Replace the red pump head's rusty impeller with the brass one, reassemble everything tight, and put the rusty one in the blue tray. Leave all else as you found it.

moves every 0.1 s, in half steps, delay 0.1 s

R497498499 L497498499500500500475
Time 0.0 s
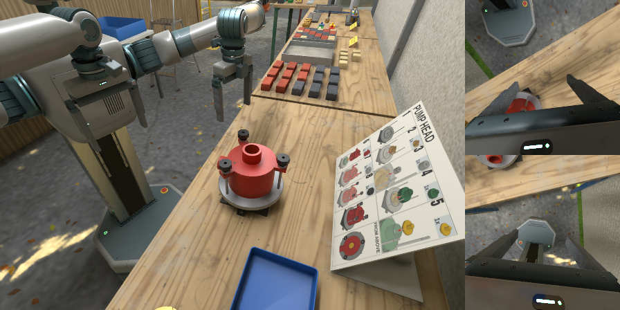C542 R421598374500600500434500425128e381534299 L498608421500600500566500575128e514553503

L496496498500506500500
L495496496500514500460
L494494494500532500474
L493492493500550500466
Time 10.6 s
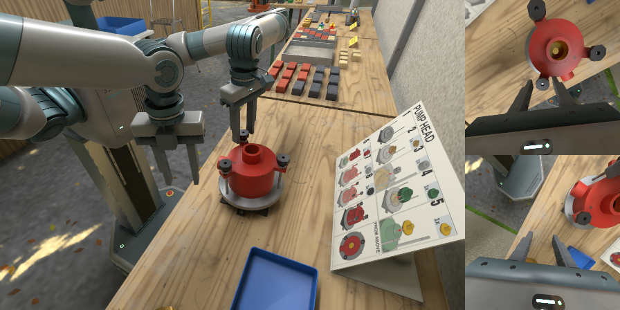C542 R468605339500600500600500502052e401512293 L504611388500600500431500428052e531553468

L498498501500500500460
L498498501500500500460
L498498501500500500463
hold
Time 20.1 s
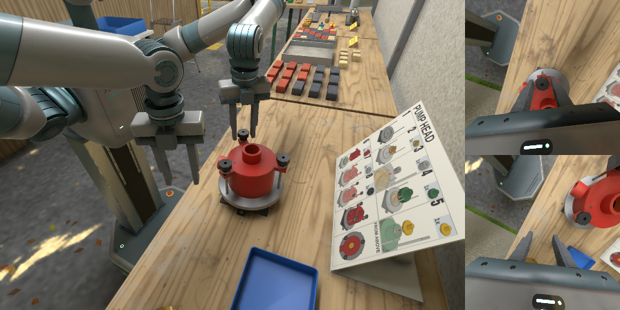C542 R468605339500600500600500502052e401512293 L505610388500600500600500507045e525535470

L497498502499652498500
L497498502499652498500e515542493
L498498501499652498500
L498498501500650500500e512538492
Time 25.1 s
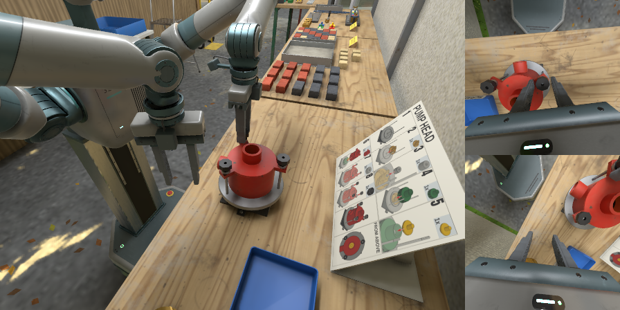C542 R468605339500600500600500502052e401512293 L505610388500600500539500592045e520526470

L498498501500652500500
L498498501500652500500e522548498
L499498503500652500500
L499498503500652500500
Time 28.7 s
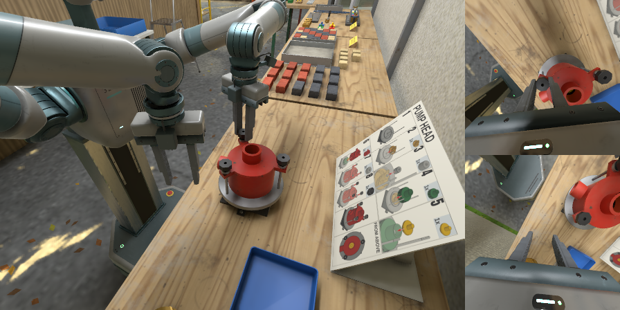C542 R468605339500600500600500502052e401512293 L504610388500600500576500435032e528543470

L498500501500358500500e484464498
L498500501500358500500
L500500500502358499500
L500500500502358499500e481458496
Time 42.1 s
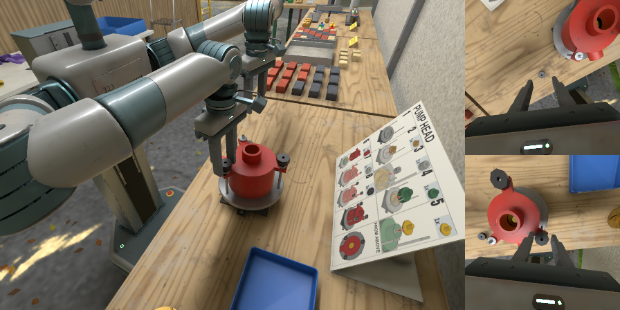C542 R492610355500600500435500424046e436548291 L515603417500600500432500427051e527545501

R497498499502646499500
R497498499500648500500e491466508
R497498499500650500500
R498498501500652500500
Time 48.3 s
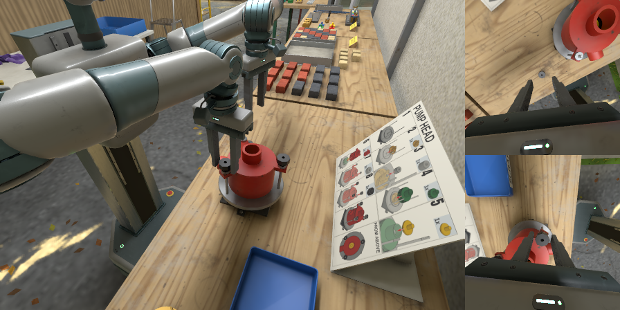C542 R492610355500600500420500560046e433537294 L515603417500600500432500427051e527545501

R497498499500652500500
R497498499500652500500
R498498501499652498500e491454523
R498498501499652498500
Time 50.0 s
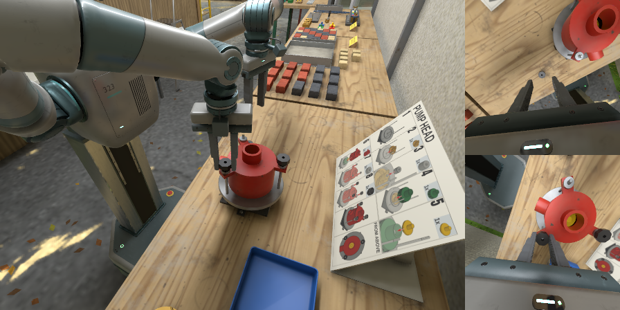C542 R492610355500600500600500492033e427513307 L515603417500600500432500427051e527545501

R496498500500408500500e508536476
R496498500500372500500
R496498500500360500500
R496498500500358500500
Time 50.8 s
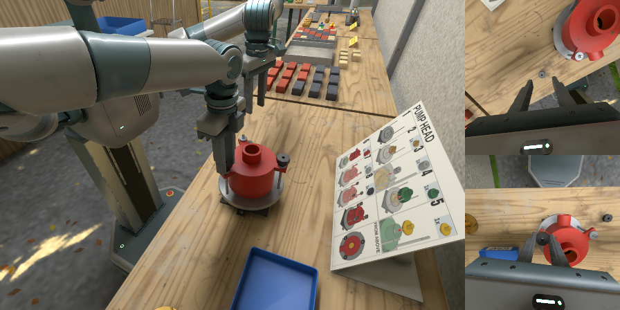C542 R492610355500600500541500591033e430526299 L515603417500600500432500427051e527545501

R494498499500358500500
R494498499500358500500
R494498499500356500500
R494498499500356500500e512544485
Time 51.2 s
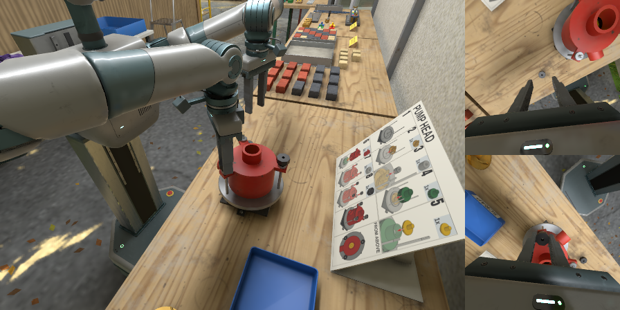C542 R492610355500600500460500592033e432533295 L515603417500600500432500427051e527545501

R494498499500356500500
R494498499500356500500
R494498499500358500500e512542490
R494498499500358500500
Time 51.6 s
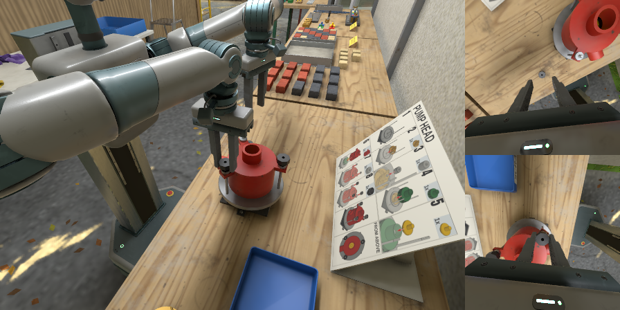C542 R492610355501600500405500532033e434540293 L515603417500600500432500427051e527545501

R496498498498358501500e513536494
R496494498498356501500
R496490498498356501500e511526498
R496488498500356500500
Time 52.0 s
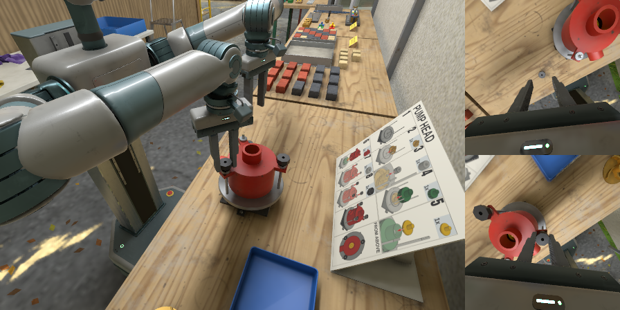C542 R492610355500600500412500452033e435546292 L515603417500600500432500427051e527545501

R496488498500358500500
R496490498500358500500
R496490498499366498500e513528501
R497490499499404498500e508514502
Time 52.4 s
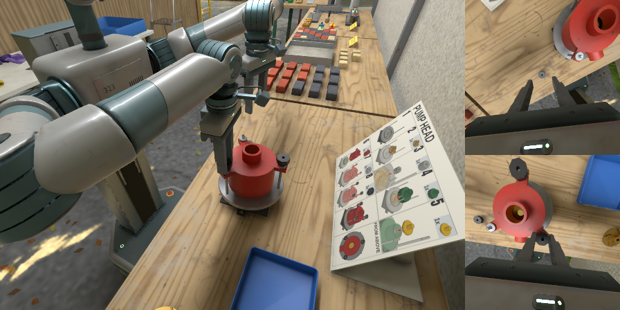C542 R492610355500600501477501403033e437552291 L515603417500600500432500427051e527545501

hold
R497494499500482500500
hold
hold
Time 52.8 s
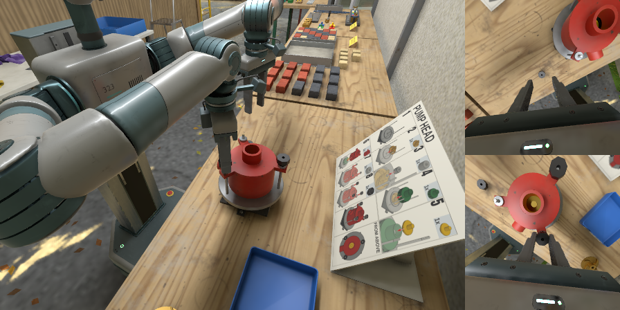C542 R492608355501600500518500402033e437553291 L514603417500600500432500427051e527545501

hold
R497490499 L499496491
R496480498 L502492482
R496470491 L507490462
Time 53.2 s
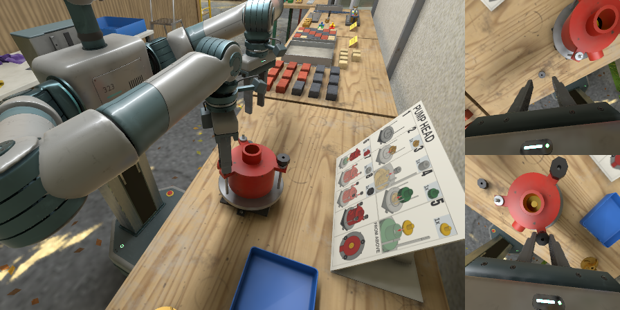C542 R492608355500600500519500402033e437553291 L515603417500600500432500427051e527545500

R492470477 L512488442
R487484454500504500500 L518488414
R481502427500508500500 L525486391500502500500e506488391
R475526399500514500500 L529488372e502488375
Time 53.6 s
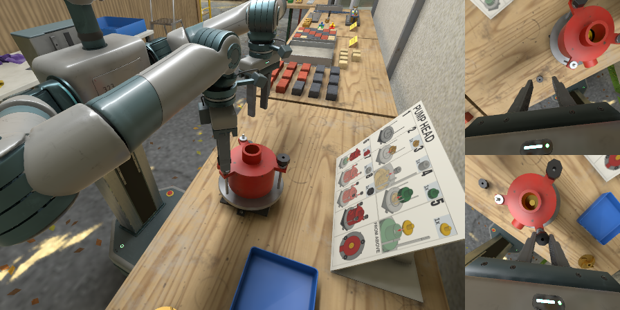C542 R491604352500600500518500402033e435551289 L517602408500600500432500427051e528544492

R471544381500516500500 L532490362e496492365
R470560372500518500500 L534494357e491500361
R468570370498518501500 L535496358e485506359
R469582375497520499500 L531502368e480506365
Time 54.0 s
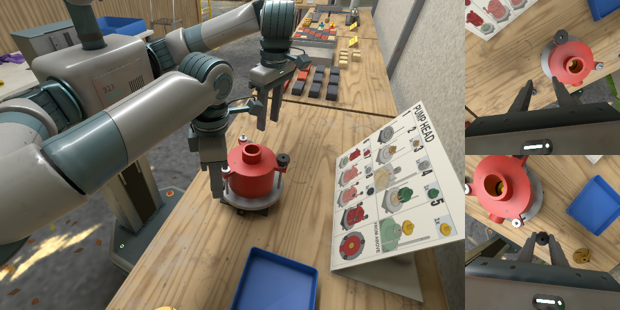C542 R487611333500600501510501400033e423558280 L523600386499600501431500428051e528542470

R472590383497520499500 L528506382499502498500
R475600395499520498500 L523514407
R478606407500520500500 L518522429
R483606430498516501500e460552483 L512536459
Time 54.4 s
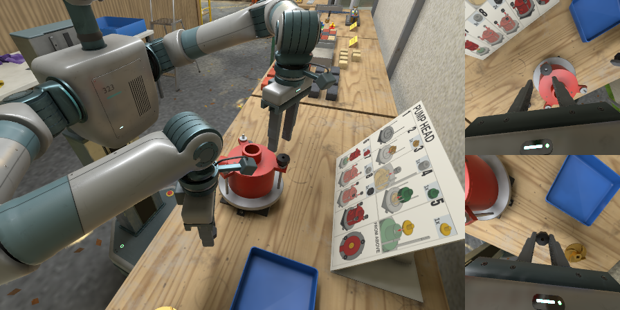C542 R483626313500600501498501400033e409567272 L528601365499600501430500428051e524543449

R490598454497512499500 L505546482
R493578478497508499500 L503544498
R496560493 L500534504
R497540499 L499518503
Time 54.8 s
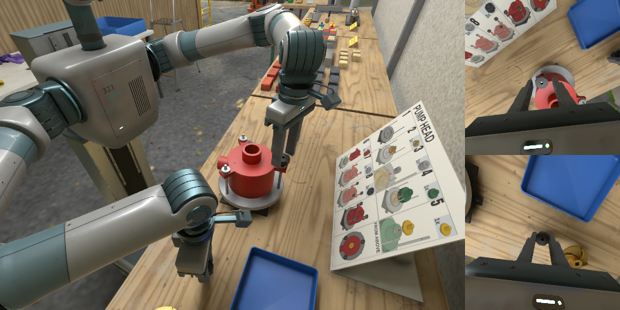C542 R481643302500600500490500400033e403576269 L530608359500600501430500428051e524548444

R498528501 L497508502499500498460
R499514503 L499502503499500498460
L499498503500500500460
R499502503 L496498500498500501490
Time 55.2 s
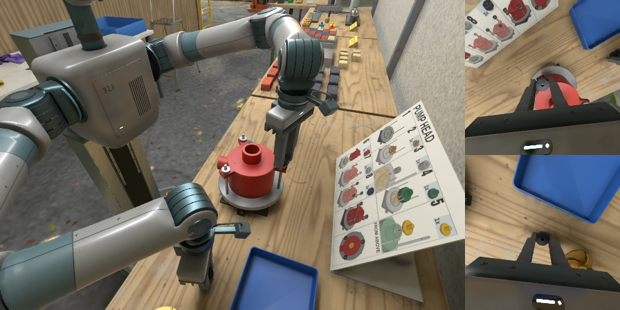C542 R480649302500600500489500401033e402579269 L530611360500600500430501428032e525549444

R499502503500500500516 L496498500498500501490
L496498500498500501490
hold
hold
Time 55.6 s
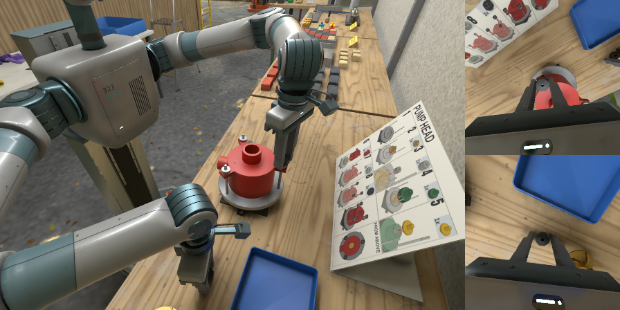C542 R481650302500600500489500401049e402579269 L530611360500600501431501428032e525549444

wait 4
R500498504
hold
hold
hold
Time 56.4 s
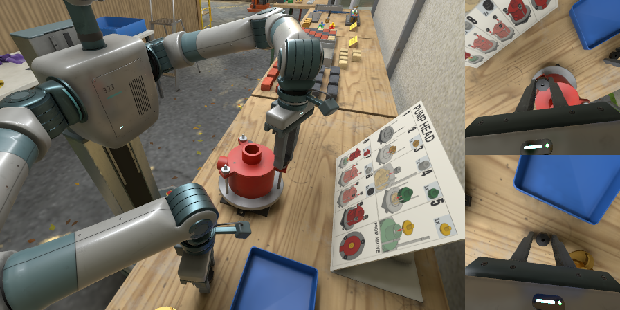C542 R481650302500600500489500401049e402579269 L530611360500600501431501428032e525549444

hold
R499488503 L496498500498454501500e498494497
R499478503 L496498500498406501500
R499460503 L496498500498370501500e493482497
R498444504 L496498500498358501500
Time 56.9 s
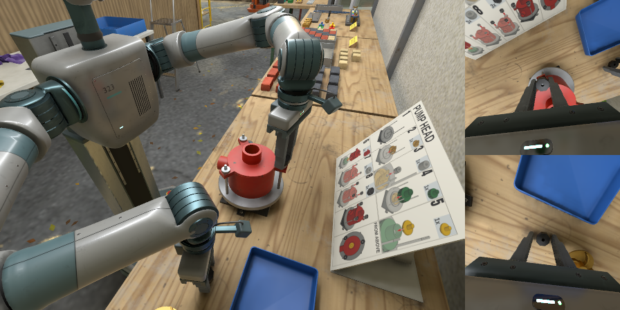C542 R481648302500600500489500401049e402578269 L530611360500600501447501415032e524548444

R500420512 L496498500497354499500e492478498
R505400523500500500497 L496498500499354498500
R512386540 L496498500499354498500e490474495
R517378551 L497498499499354498500
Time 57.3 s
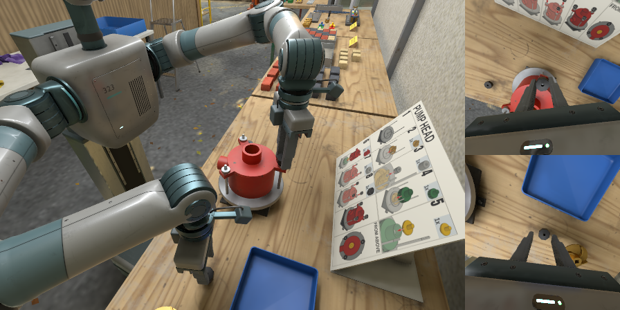C542 R481637304500600500489500401047e403573269 L530611360500600501527501404032e523544445

R520380561e550434525 L497498499499352498500e487472494
R521384565 L497498499499350498500
R520398564 L496498498499348498500e483468492
R517414556 L496498498499346498500
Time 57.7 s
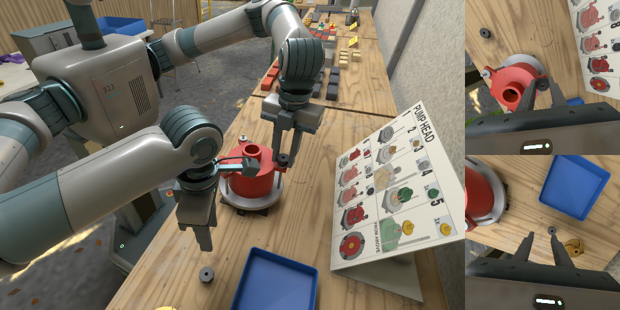C542 R484617313500600500489500401046e410562273 L530611360499600500590501457032e521540445

R513436542500500500497 L496498498501346497500e480466487
R509456528 L496498498502346499500e479466485
R504474517 L498498497502348499500
L499498498502348499500e475466483
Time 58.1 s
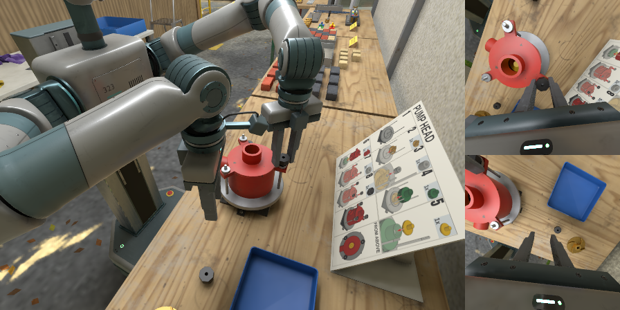C542 R487605321500600500489500401043e416555277 L530611360500600500590501544032e519534444

L499498498502346499500
L499498498502346499500e468462480
L499498498502346499500
L499498498502346499500e465462475
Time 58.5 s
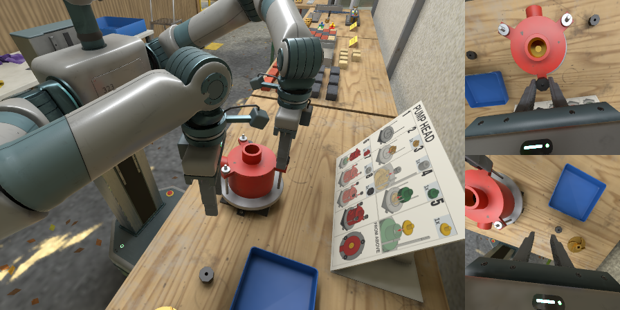C542 R487603322500600500489500401043e417554278 L530611360500600500523500597032e515527443

L497498499500346500500
L498498501500348500500e461462473
L498498501500378500500
L498498501500426500513
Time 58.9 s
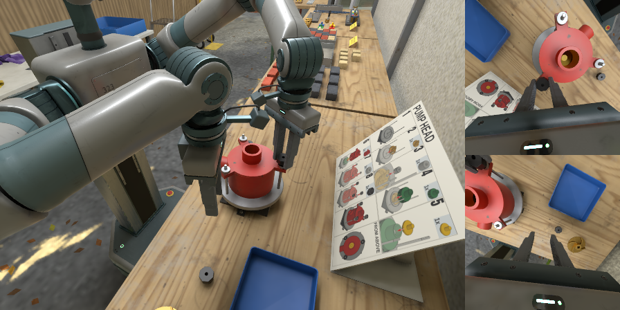C542 R487603322500600500489500401043e417554278 L530610360500600500439500579032e509520440

R499498503 L498498501500490500500e512518497
L498498501500548500500e544552512
L499498503500594500500
L500498504500624500500
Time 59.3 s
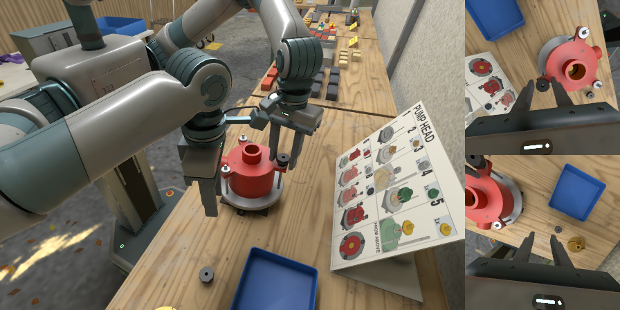C542 R487603321500600500489500401043e417554278 L529610359500600500424500565045e509520439

L500498504500642500500
L498498504500650500500e529546505
L499498503500652500500
L499498503500652500500
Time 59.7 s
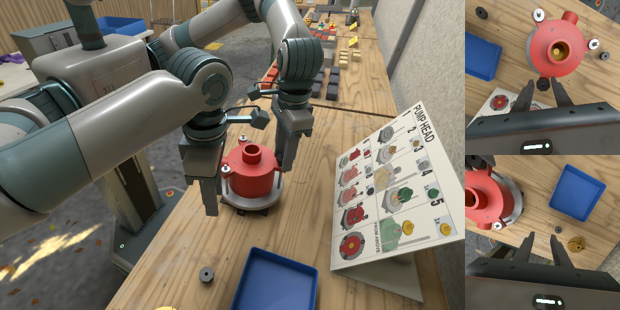C542 R487603322500600500489500401043e417554278 L530610359500600500491500600045e516529443

L499498503500652500500e521542499
L499500503500652500500
L499498503500652500500e515534497
L497498502500652500500
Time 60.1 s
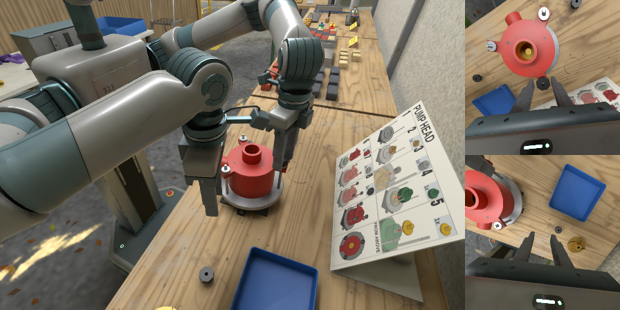C542 R487603322500600500489500401043e417554278 L530610359500600500572500570045e519536444

L498498504500650500500
L498500504500648500500e512534497
L499500503500646500500
L499498503500644500500e507526496
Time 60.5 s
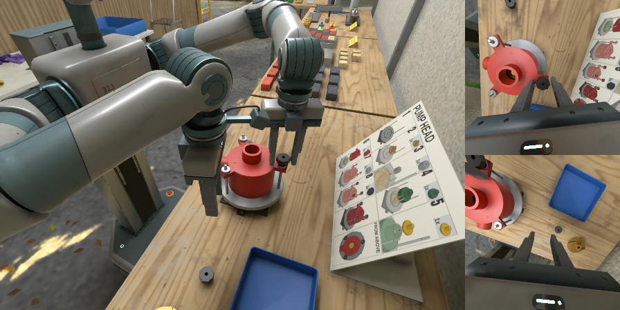C542 R487603322500600500489500401043e417554278 L529610359500600500599500489045e522542444

L499498503500642500500
L499498503500640500500e507524496
L499498503500636500500e503514498
L499498503500638500500
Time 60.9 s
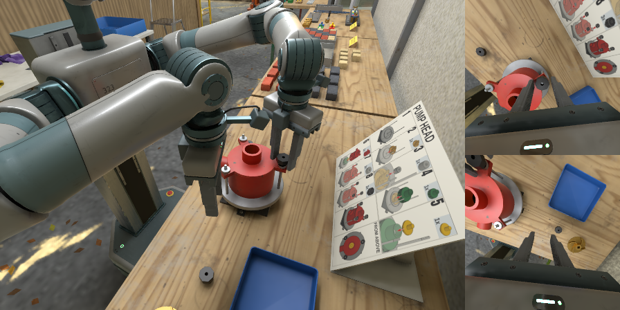C542 R487603322500600500489500401043e417554278 L530610359500600501559501419045e524546444

L498498504500640500500e503516498
L498498504498644501500
L498498501498640501500
L499498503500602500500e503518498
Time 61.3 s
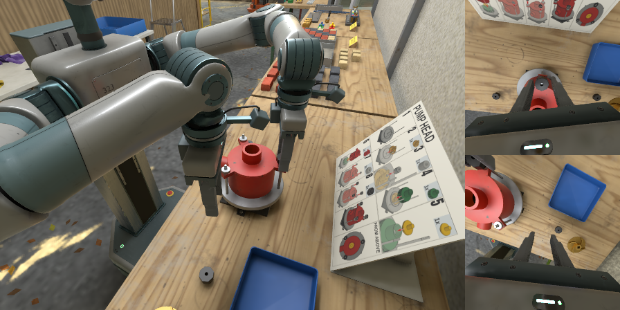C542 R487603322500600500489500401043e417554278 L530610359500600500481500402045e524548444

L499500503500556500460
L498498501499520498460
L497498502500506500460
hold
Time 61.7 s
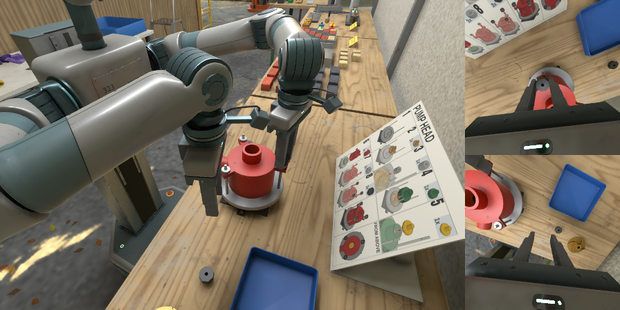C542 R487603322500600500489500401043e417554278 L530611360500600501440501420032e525550444

hold
hold
L496498500498452501500
L496498500497404499500e497490499
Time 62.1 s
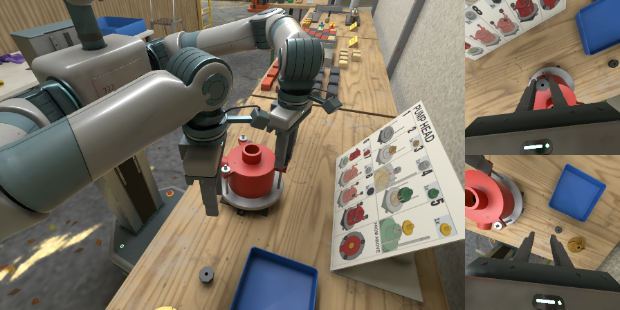C542 R487603322500600500489500401043e417554278 L530611360500600501440501420032e525550444

L496498500497368499500
L496498500499356498500e492478498
L497498499499354498500
L497498499499352498500e491476497
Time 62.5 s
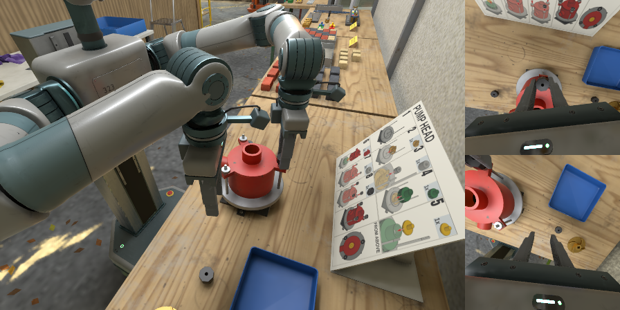C542 R487603322500600500489500401043e417554278 L530610360500600501508501400032e524547444

L496498498499352498500
L496498498499352498500e488474493
L496498498499352498500
L496498498501350497500e484470494
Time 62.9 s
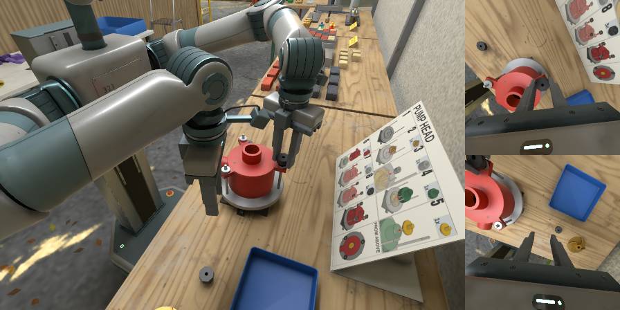C542 R487603322500600500489500401043e417554278 L530610360499600500580501440032e523543445

L497498499501348497500
L497498499502346499500e482468488
L497498499502346499500
L497498499502344499500e479466485
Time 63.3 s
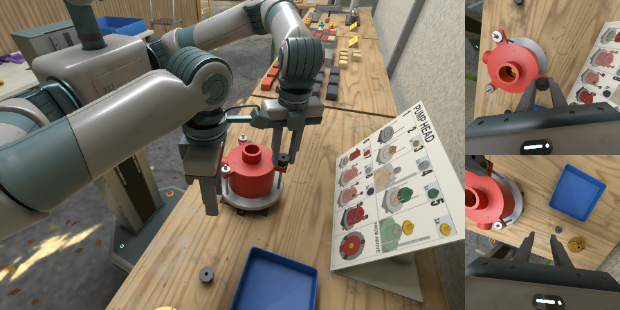C542 R487603322500600500489500401043e417554278 L530610360499600500597501523032e521538445

L499498498502344499500
L499498498502344499500e475466480
L499498498502346499500
L499498498502346499500e471464478
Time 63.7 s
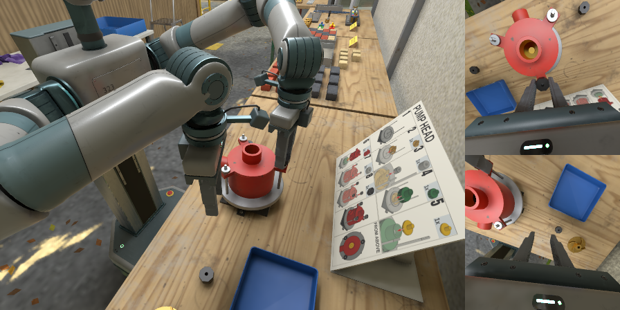C542 R487603322500600500489500401043e417554278 L530610360500600499543501590032e518532444

L499498498503346501500
L499498498501346502500e468464476
L499498498501376502500
L499498498501424502513
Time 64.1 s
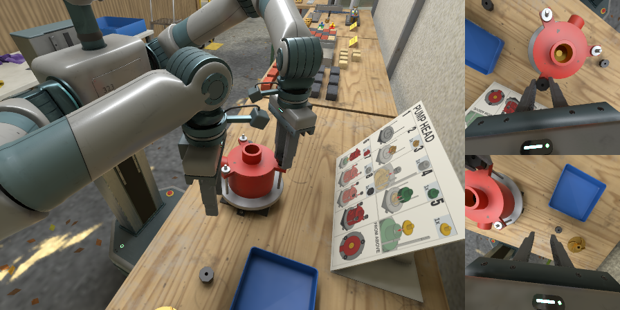C542 R487603322500600500489500401043e417554278 L530610360500600499458501591032e513525442

L497498499501490502500
L499498503501548502500
L499498506500596500500e522530505
L499498506500626500500
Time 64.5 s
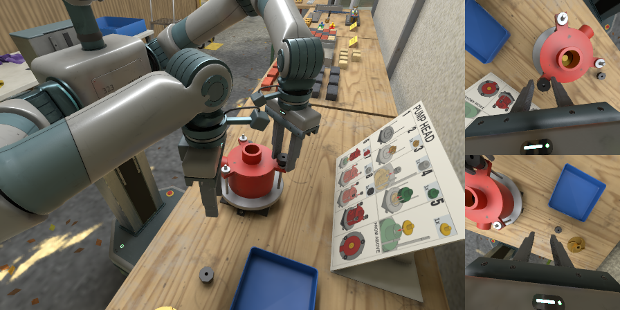C542 R487603321500600500489500401043e417554278 L530610359500600500455500589045e512524441

L498498504500642500500e525540505
L499498503500648500500
L499498503500652500500e524542504
L499498503500652500500
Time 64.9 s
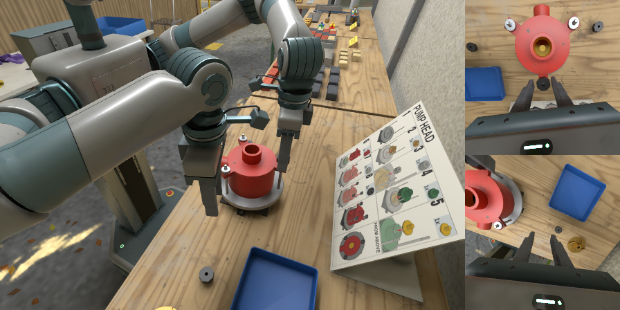C542 R487603322500600500489500401043e417554278 L530610359500600500534500594045e516530443

L499498503500652500500e519538500
L499500503500652500500
L499498503500652500500e516538499
L498498504500652500500
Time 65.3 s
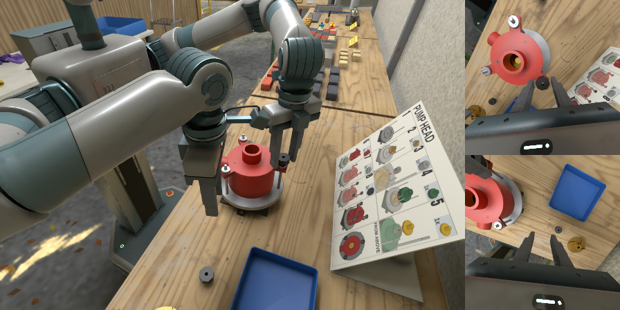C542 R487603322500600500489500401043e417554278 L530610359500600500595500532045e520536444

L498498504500650500500e512532497
L498498504500648500500
L498498501500646500500e509530496
L499500503500646500500
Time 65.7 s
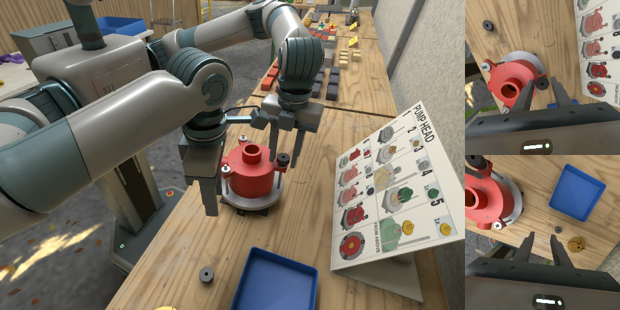C542 R487603322500600500489500401043e417554278 L530610359500600500585500448045e522541444

L499500503500646500500e508528497
L499500503500644500500
L499498503498644501500e507524496
L499498503500644500500
